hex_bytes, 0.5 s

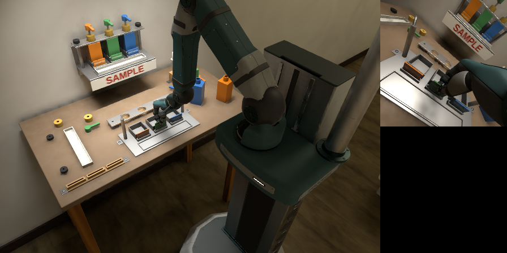R -112 821 928, -9 100 -2, -61 -3 79, 0, tips 15 40 125, 21 54 125, 4 55 126. Base. Camera 1720, 1 67 74, 100 -2 0

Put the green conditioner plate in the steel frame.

7F9804864800800800FFF800800800800800800800800800800800800
